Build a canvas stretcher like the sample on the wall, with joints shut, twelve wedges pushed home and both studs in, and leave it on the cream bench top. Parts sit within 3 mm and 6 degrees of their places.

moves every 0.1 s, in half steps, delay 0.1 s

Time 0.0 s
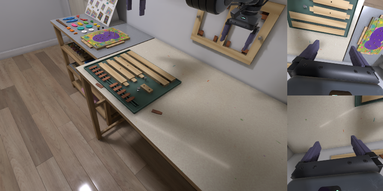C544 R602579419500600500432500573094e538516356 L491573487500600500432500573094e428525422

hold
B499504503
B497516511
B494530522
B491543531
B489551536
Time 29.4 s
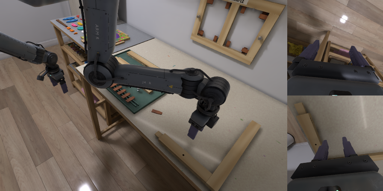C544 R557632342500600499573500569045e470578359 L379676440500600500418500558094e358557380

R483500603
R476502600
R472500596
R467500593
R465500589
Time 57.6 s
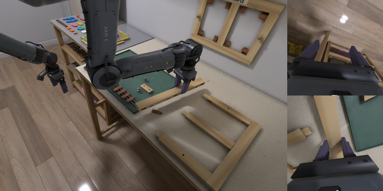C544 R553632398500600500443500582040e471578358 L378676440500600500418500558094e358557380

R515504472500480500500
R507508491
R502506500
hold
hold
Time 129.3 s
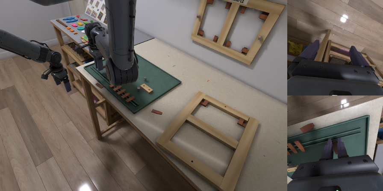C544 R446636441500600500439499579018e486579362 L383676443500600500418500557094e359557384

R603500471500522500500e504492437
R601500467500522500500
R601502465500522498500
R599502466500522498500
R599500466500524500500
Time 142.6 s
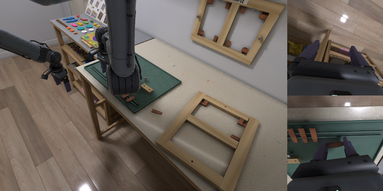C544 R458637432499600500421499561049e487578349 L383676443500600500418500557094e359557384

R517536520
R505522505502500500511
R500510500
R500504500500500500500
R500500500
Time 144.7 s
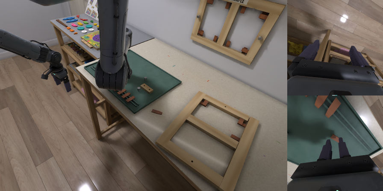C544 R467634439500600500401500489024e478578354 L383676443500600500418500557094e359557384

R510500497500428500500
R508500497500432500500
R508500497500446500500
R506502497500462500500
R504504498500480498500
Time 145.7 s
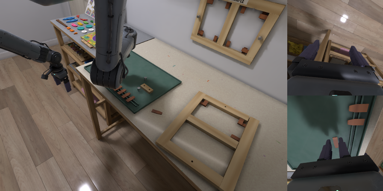C544 R470635438500600500440500420024e475578357 L383676443500600500418500557094e359557384

hold
R500504502
R500510502500502500500
R500522502
R500534500
R502538500
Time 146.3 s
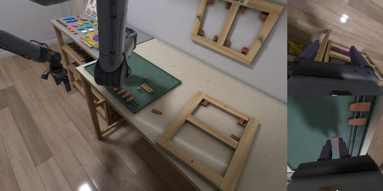C544 R470638438500600500439500421024e479579357 L383676443500600500418500557094e359557384

R500536500
R500526498
R500514498
Re507500507
hold
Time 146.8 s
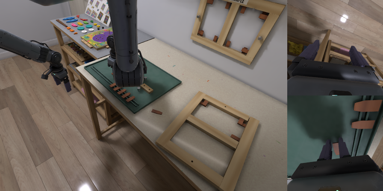C544 R470646438500600500439500421024e492579359 L383676443500600500418500557094e359557384

hold
R500500500500500500492
hold
hold
hold
hold
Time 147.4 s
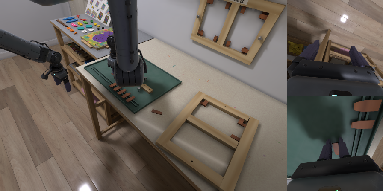C544 R470646438500600500439500421018e492579360 L383676443500600500418500557094e359557384

hold
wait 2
R500490502
R506476501
R526462501
R554456497e417494484
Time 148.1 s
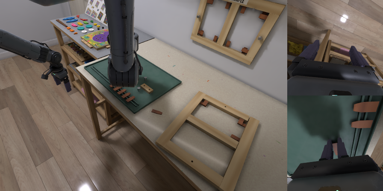C544 R471642438500600500439500421018e488579359 L383676443500600500418500557094e359557384

R584470492e436492490
R603488485e467494496
R611496482e486498498
R608498479e489498507
R605500473e490498517
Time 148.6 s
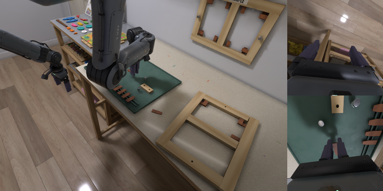C544 R497637434499600500439500421018e473578357 L383677443500600500418500557094e359557384

R603500471e496500517
R601498465500502498500e502500514
R598498460e504500520
R595500456e507502525
R593500452e512502529
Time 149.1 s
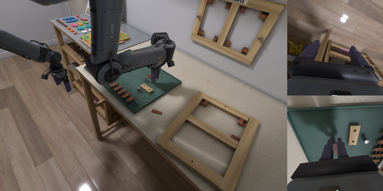C544 R524637424499600500438500421018e471578363 L383677443500600500418500557094e359557384

R588498447e518500528
R584498443e520500518
R581498438e522502511
R578500432e526502513
R576498426e532502514
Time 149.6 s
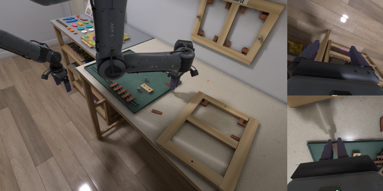C544 R548637408500600500438500421018e475578370 L383676443500600500418500557094e359557384

R573498422e538502511
R569498419500502500500e539502505
R566500413e544500501
R561500408e550500494
R557500406498500498500e549500486
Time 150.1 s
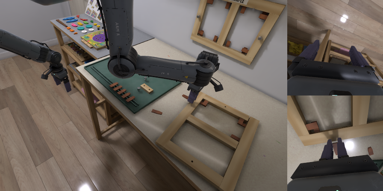C544 R567637385499600501438500422018e486578374 L383676443500600500418500557094e359557384

R548504415
R537510427
R522518453
R509522479
R501516494
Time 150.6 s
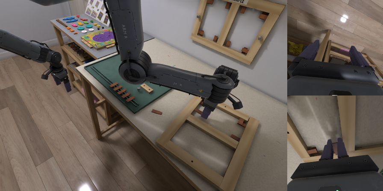C544 R577639367500600500438500422018e497578366 L383676443500600500418500557094e359557384

hold
hold
hold
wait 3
R500504502500498500500
R500508504500496500500
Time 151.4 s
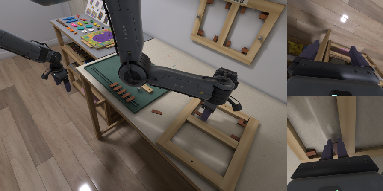C544 R577641366500600500438500422018e497578363 L383676443500600500418500557094e359557384

R500516502
R500522500
R498520498
R498512500
R497506504
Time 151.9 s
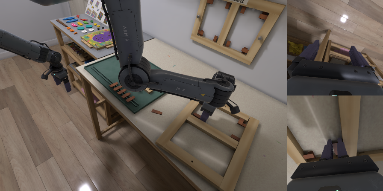C544 R577646366500600499439499421018e497578356 L383676443500600500418500557094e359557384

R493502507
R487502508
R483502510
R485500512
R487500512
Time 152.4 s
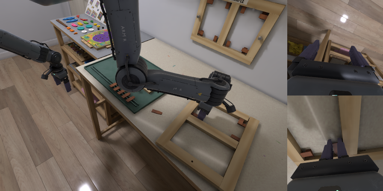C544 R574646369500600500439500421018e495578356 L383676443500600500418500557094e359557384

R491500507
R496500502500500500503
hold
R500500500
hold
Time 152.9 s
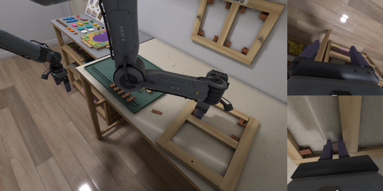C544 R572646370500600500439500421021e493578356 L383676443500600500418500557094e359557384

hold
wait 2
R500492500
R500480502
R502460502
R500446502500500500503e492500584
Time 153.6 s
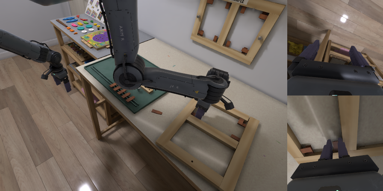C544 R572643370500600500439500421021e492579359 L383676443500600500418500557094e359557384

R500454502e492498569
R498474500
R500488496
hold
hold
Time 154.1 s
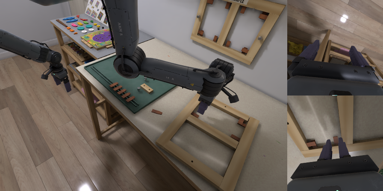C544 R572634370500600500439500421024e492578374 L383677443500600500418500557094e359557384

hold
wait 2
B496500499
B486498496
B472496491
B459495486
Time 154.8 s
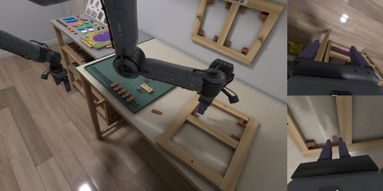C544 R572634369500600500439500421024e490578371 L383676443500600500418500558094e358557382

B449495483
B444494482
B443494482
B446494483
B454495485
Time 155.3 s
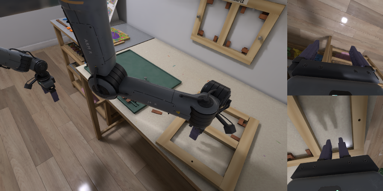C544 R555635334500600500434500425024e475578343 L371677419500600500422500563094e344557362

B465496488
B478498493
hold
hold
hold
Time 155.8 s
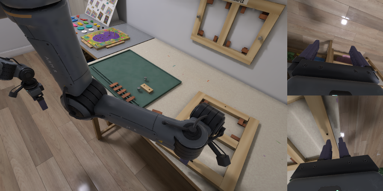C544 R544635314500600500431500428024e465578327 L363677406500600500425500566094e334557351

hold
hold
hold
hold
R499500508500504500500
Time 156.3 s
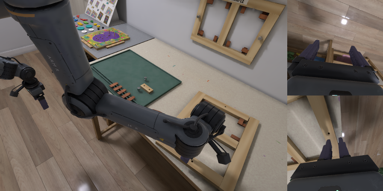C544 R545635315500600500431500428024e465578328 L364676407500600500425500566094e335557351

R495500523500510500500
R486500552500524500500
R478498579500538500500
R470498596500546500500
R462500599500550500500
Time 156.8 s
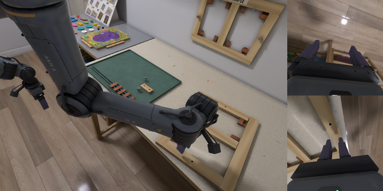C544 R542634326500600499419500441024e460579328 L364676407500600500425500566094e335557351

R455500596502552500500
R451498595502552500500
R447498591500552500500
R442498586500552500500
R435498579502552500500
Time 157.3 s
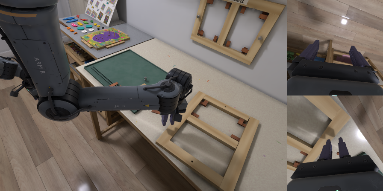C544 R530634353500600499401500487024e449578324 L364676407500600500425500566094e335557351

R429500575502552500500
R424498572502554500500
R420498566500554500500
R415498563500552502500
R410498557502550502500
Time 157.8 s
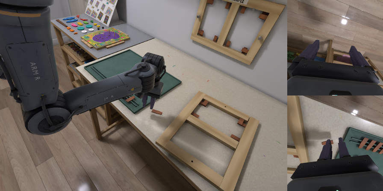C544 R510633374501600499407501537024e445578313 L364676407500600500425500566094e335557351

R412498551502548500500
R418500540500542500500
R445500525500528502500
R471500514502516502500
R489500505
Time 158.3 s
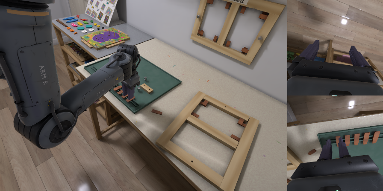C544 R488633386500600500429500571024e449577305 L364676407500600500425500566094e335557351

hold
hold
hold
hold
hold
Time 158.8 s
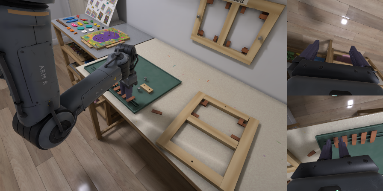C544 R486633387500600501431500573024e448577305 L364676407500600500425500566094e335557351

hold
R502500502
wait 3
R502504504
R505510507498502500500
R505522505
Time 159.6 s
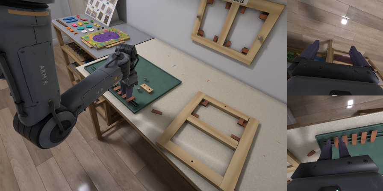C544 R487633387500600501431500573024e449577306 L364676407500600500425500566094e335557351

R502532502
R500538500
R500538500
R500526500
R500514500
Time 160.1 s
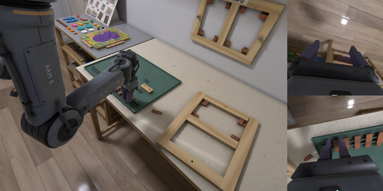C544 R487642388500600499432500573024e452578306 L364676407500600500425500566094e335557351

hold
hold
R500500500500500500493
hold
hold
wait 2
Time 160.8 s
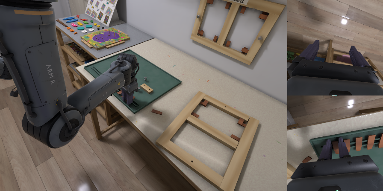C544 R487644388500600500432500573023e452578306 L364676407500600500425500566094e335557351

hold
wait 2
R502490500
R503478496500502500500
R516468484500508500500
R533466470500516500500
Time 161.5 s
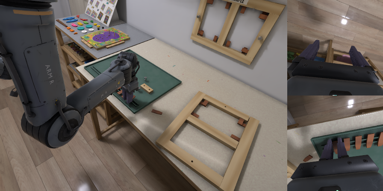C544 R488641388500600500432500574018e451578306 L364676407500600500425500566094e335557351

R551478455500526500500
R566492444500532500500
R571498439500534498500
R571500437500536498500
R573500435500536500500
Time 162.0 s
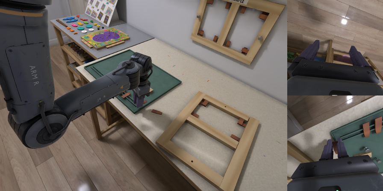C544 R502636375500600500453500588018e445577305 L364676407500600500425500566094e335557351

R573500437498536500500
R573500437498536498500
R575500436500536498500
R573500437500534500500
R571500439500534500500
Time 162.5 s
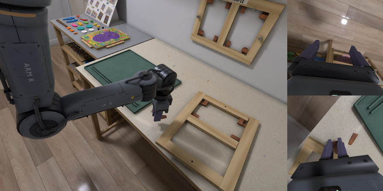C544 R523636356500600500486500599018e444578312 L364676407500600500425500566094e335557351

R573500437498536498500
R573500435498536498500
R573498435500536500500
R573498437500536500500
R573500439498536498500
